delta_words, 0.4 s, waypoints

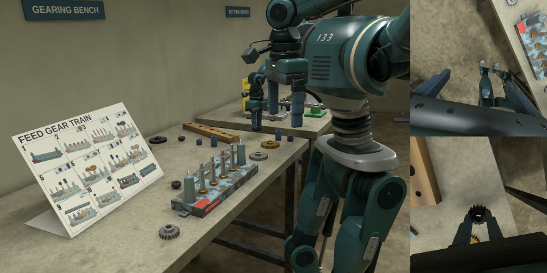R 212 430 1482, 0 100 0, 70 0 71, 27. L 161 185 706, 0 100 0, -19 0 98, 110. Base. Camera 492, -2 30 95, 100 6 0

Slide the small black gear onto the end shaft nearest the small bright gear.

R left 78 up 39 near 138 cw 1 close 27 L right 0 B500500500
